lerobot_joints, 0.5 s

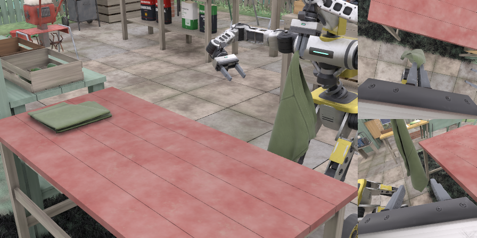R joints 76 93 -78 113 149 -60 -76, 370 -260 967, 19 87 -46, 98 -21 0, 66. L joints 129 26 -83 99 111 -102 77, 387 70 1141, 31 1 -95, 1 -100 0, 5. Torso joints 319. Base. Camera 1834 1009 1609, -60 -69 -40, -74 67 -3
{"right_j1.pos": 75.8, "right_j2.pos": 93.2, "right_j3.pos": -78.2, "right_j4.pos": 113.1, "right_j5.pos": 149.5, "right_j6.pos": -60.4, "right_j7.pos": -76.0, "right_grip.pos": 60, "left_j1.pos": 129.1, "left_j2.pos": 26.4, "left_j3.pos": -83.4, "left_j4.pos": 99.2, "left_j5.pos": 111.3, "left_j6.pos": -102.4, "left_j7.pos": 76.7, "left_grip.pos": 4, "t1.pos": 318.9, "forward.pos": 0.0, "left.pos": 0.0, "turn_left.pos": 0.0}

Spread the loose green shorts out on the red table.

{"right_j1.pos": 75.8, "right_j2.pos": 93.2, "right_j3.pos": -78.2, "right_j4.pos": 113.1, "right_j5.pos": 149.5, "right_j6.pos": -60.4, "right_j7.pos": -76.1, "right_grip.pos": 60, "left_j1.pos": 129.2, "left_j2.pos": 26.4, "left_j3.pos": -83.3, "left_j4.pos": 99.3, "left_j5.pos": 111.2, "left_j6.pos": -102.4, "left_j7.pos": 76.6, "left_grip.pos": 0, "t1.pos": 319.0, "forward.pos": 0.1, "left.pos": 0.0, "turn_left.pos": 0.0}
